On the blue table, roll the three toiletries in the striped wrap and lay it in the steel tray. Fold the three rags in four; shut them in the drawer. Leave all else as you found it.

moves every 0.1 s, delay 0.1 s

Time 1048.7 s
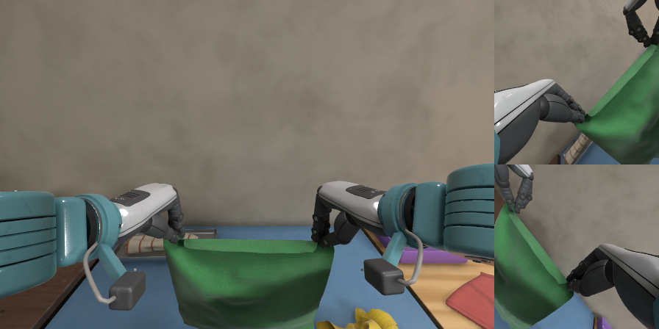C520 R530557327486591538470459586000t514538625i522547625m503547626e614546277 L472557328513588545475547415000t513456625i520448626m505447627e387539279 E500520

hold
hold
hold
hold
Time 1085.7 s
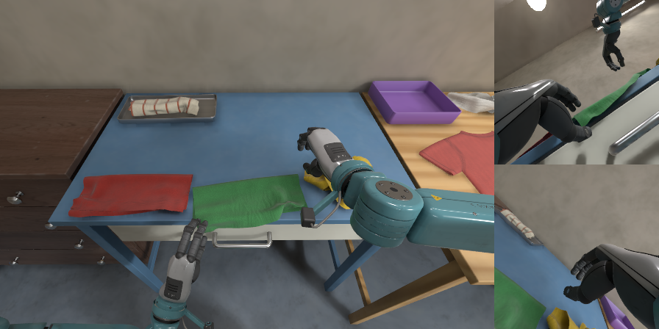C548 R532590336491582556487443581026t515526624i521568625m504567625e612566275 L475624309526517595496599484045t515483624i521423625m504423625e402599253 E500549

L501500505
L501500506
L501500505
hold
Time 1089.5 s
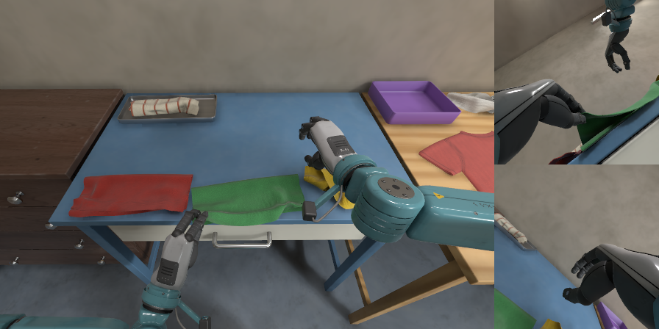C548 R533586340489577563487436576033t515523624i521571625m504571625e613565274 L476608311525530592492595471000t515459625i521448626m505452626e394592255 E500549

R504488512509499502500 L505467519495501502500
R504487513510499502500 L506466523495501501500e496486518
R504487515511500502500 L506465526495501501500e499485521
R504486516511500502500 L506464527496501501500e500485522
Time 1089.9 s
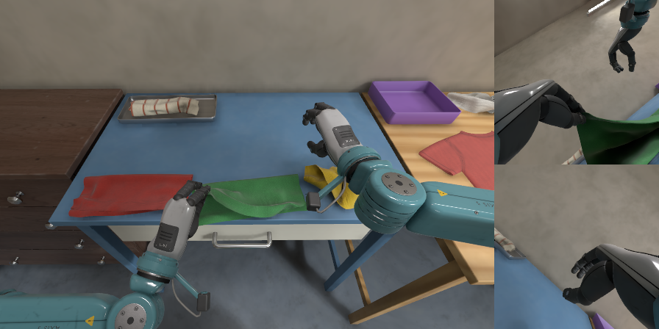C548 R535580346487567573488426566033t515523624i521571625m504571625e614565273 L478594319526539589489592463000t515459625i521448626m505452626e391587260 E500549

R504486515511499502500 L506464527496501502500
R505486515511499502500 L507464527495501502500
R505486515511499502500e500499500 L507464526495501501500
R505486516511499503500e499500501 L507464526495501501500
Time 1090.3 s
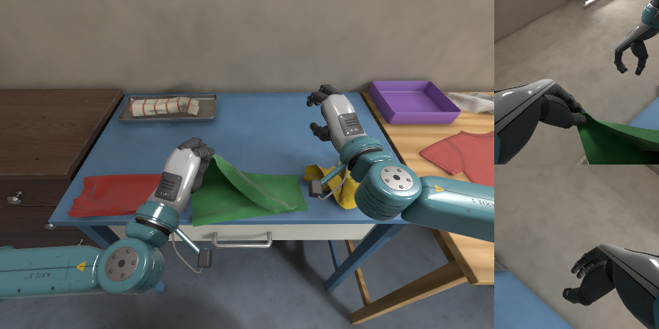C548 R536574353485554582490416553034t515523624i521571625m504571625e615566272 L481579330526545585486589457000t515459625i521448626m505452626e392580269 E500549

R504486516511499503500e498502501 L506464527495501501500
R504487515511500502500e497503502 L506464527495501501500
R504486515511500502500 L507464527495501501500
R504486515511499502500 L506465527495501502500e508471523
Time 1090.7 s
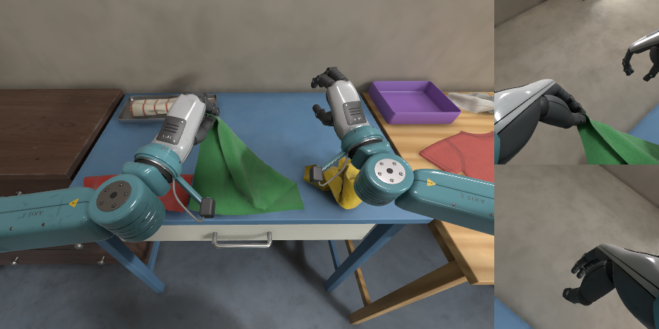C548 R538567360482540590492408539034t515522624i521571625m504571625e614566273 L484564341526552581484586451000t515459625i521448626m505452626e394571280 E500549

R504487515511499502500 L506465527496501502500e508469521
R502488513510499502500 L506464527496501501500e509471518
R500490511509499502500 L506464526496501501500e510472516
R499492509509500502500 L505463525497501501500e510472515
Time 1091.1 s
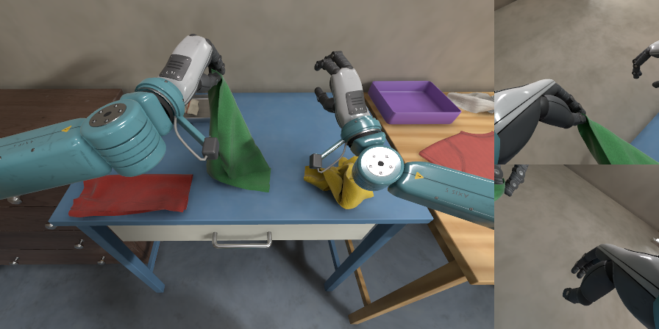C548 R539561366480525595494403525034t515522624i521571625m504571625e612568274 L487549353526558578481582445000t515458625i521448626m505452626e398559289 E500549

R498493508509500503500 L505463525498501501500e510473513
R497493508509499503500 L505464525497500500500e512473512
R497493507508499502500 L505463525497500500500
R497493507508499502500 L505463525498501501500
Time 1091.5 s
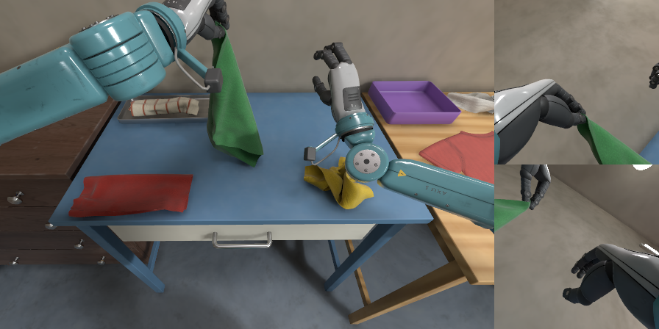C548 R538558370478512597498401512034t515522624i521571625m504571625e608570277 L489534364526561575480579442000t515458625i521448626m505452626e403547294 E500549

R497493507508499502500 L504463525498501501500
R496493507509499502500 L504463525498500501500
R496493507509500502500 L505463525497500501500
R496493507508500502500 L506463525497501501500e521470506
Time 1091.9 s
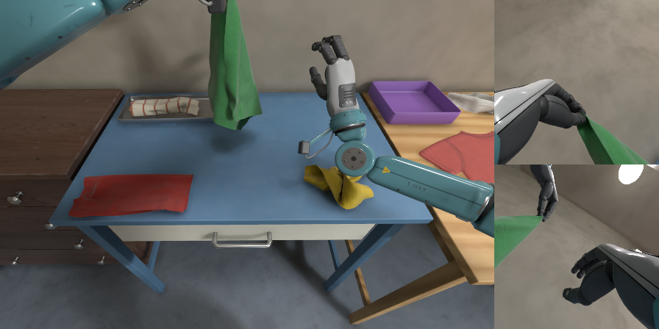C548 R537554372477499597501400499034t515522624i521571625m504571625e604571280 L491518374525565572478576439000t515458625i521448626m505452626e410536298 E500549

R497493507508499502500 L505463525498501501500e522468504
R497493507508499502500 L504463525498500501500
R497493507508499502500 L505463525498500501500
R496494508508499502500 L505464525498501500500
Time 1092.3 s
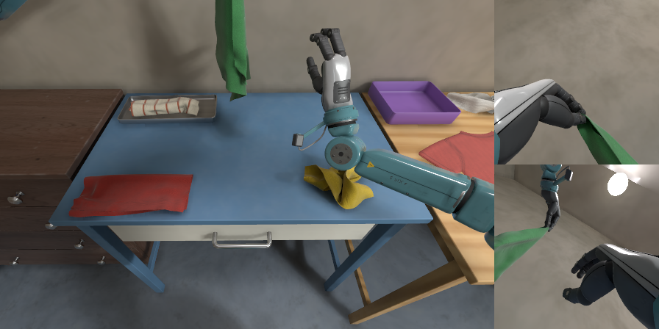C548 R535551376476487596504401487034t515522624i521571625m504571625e599572283 L493502385525568569476573436000t515458625i521448626m505452626e420523300 E500549

R497494507508499502500 L505465525498501500500
R497495506507500501500 L504471521498500501500
R498496504505500501500 L503479515
L501489508
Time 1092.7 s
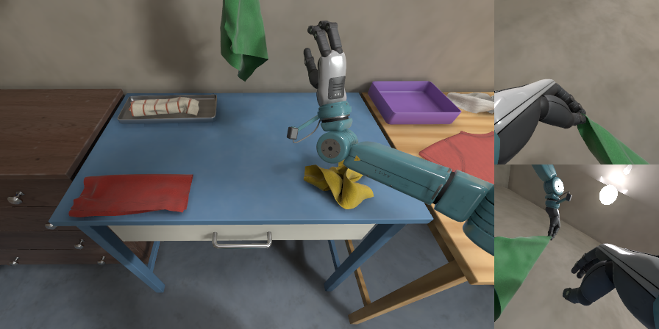C548 R534548378476476594506403476034t515522624i521571625m504571625e593572287 L496489394525571566475571434000t515458625i521448626m505452626e435511300 E500549

R499499500
R500500500500500500500
hold
hold
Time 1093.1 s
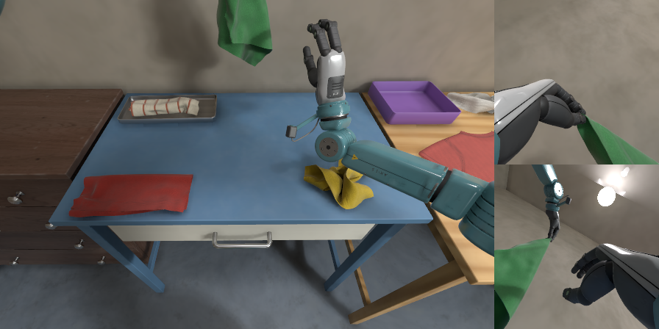C548 R534547378476474594506403475034t515522624i521571625m504571625e592572287 L496487395525570566475571434000t515458625i521448626m505452626e440509299 E500549

hold
hold
hold
E500496
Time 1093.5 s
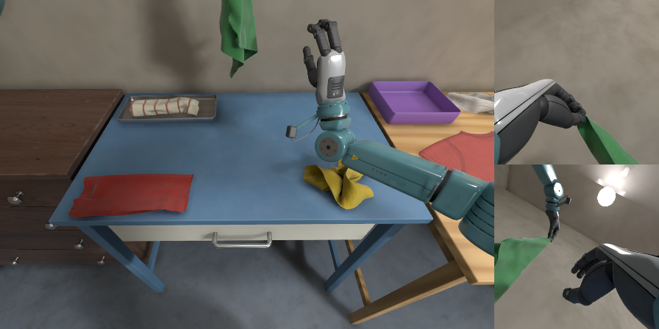C548 R534547378476474594506403475034t515522624i521571625m504571625e592572287 L496487396525570567475571434000t515458625i521448626m505452626e440509299 E500549

E500476
E500446
E500416
E500400
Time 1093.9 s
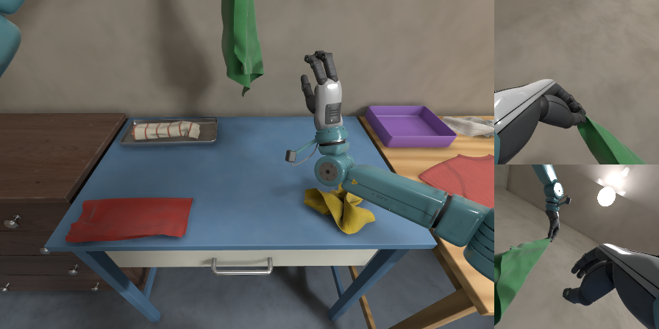C541 R534550377476474594506403475034t515522624i521571625m504571625e592575286 L496490394525570567475571434000t515458625i521448626m505452626e440512297 E500541

E500404
E500428
hold
hold
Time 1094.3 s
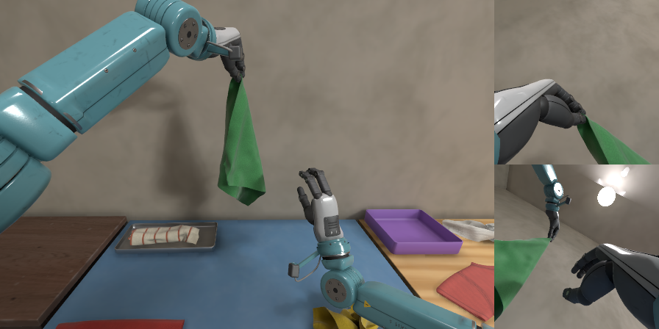C519 R534558374476474594506403475034t515522624i521571625m504571625e592583283 L496498391525570567475571434000t515458625i521448626m505452626e440520295 E500519

hold
hold
hold
hold
